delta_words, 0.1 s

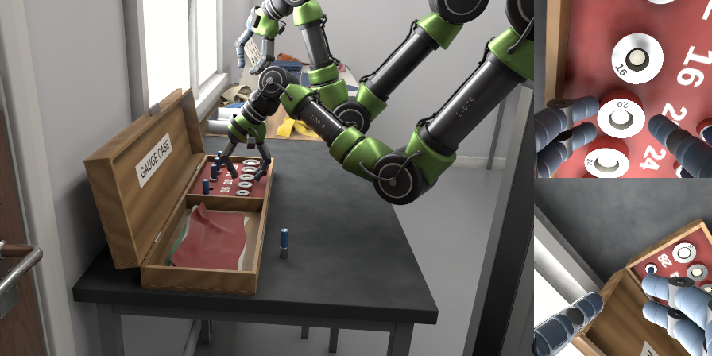R -43 183 1284, -31 95 2, 77 27 -58, 30, tips 0 -24 145, 12 23 146, -12 23 147. L -39 412 1083, -1 99 14, -100 0 -8, 38, tips 0 28 145, 12 -27 147, -12 -28 147. Base. Camera 464, 1 36 93, 100 -3 0

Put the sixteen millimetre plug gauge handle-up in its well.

R right 0 tipaway 0 open 1t500500500i500500500m500500500 L up 22 near 1 open 1t500500500i500500500m500500500 B500500500
